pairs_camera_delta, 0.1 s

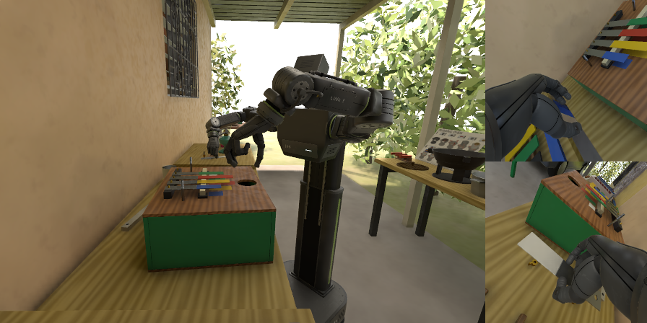R -143 -19 1297, 5 96 27, 7 26 -96, 14, tips 14 20 91, 14 58 92, 5 36 56, -9 34 50, -18 34 45. L 7 3 563, -2 97 26, 99 5 -14, 41, tips 13 -12 104, 20 -66 105, 6 -65 105, -8 -34 55, -18 -32 50. Base. Camera 1318, 2 -97 -25

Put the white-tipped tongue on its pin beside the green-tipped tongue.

R: position x=-8 y=-23 z=-71 rotation rx=-0.6 ry=-0.7 rz=-1.2 grip=-14 thumb thumb_x=+0 thumb_y=+3 thumb_z=-1 index index_x=+0 index_y=-4 index_z=-2 middle middle_x=+0 middle_y=+0 middle_z=+0 ring ring_x=+0 ring_y=+0 ring_z=+0 little little_x=+0 little_y=+0 little_z=+0 | L: position x=+0 y=+0 z=+0 grip=+1 thumb thumb_x=+0 thumb_y=+0 thumb_z=+0 index index_x=+0 index_y=+0 index_z=+0 middle middle_x=-1 middle_y=+0 middle_z=+1 little little_x=+0 little_y=+0 little_z=+0 | base forward=+0 left=+0 turn_left=+0.0
